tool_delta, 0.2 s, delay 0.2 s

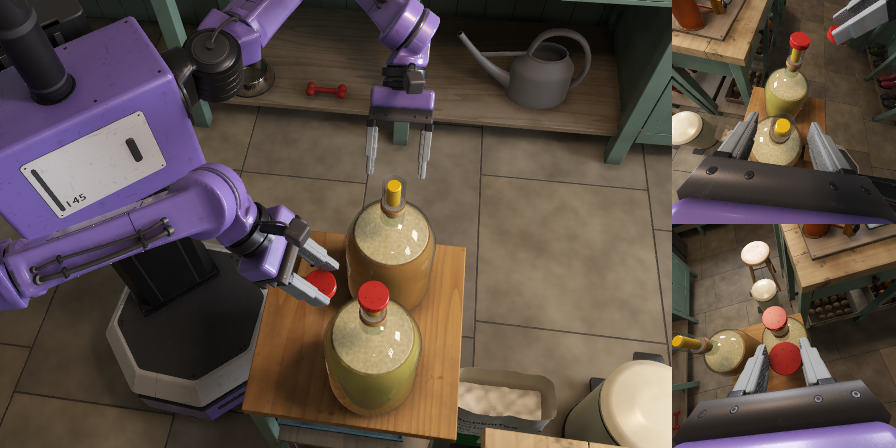R -54 776 373, 60 78 -14, -23 0 -97, 44. L 59 796 576, -10 68 -72, -99 0 14, 69. Base. Camera 1172, -4 86 51, 100 4 0

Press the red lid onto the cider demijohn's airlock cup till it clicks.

R500496500500500500490 L498500496501500499500 B484499605
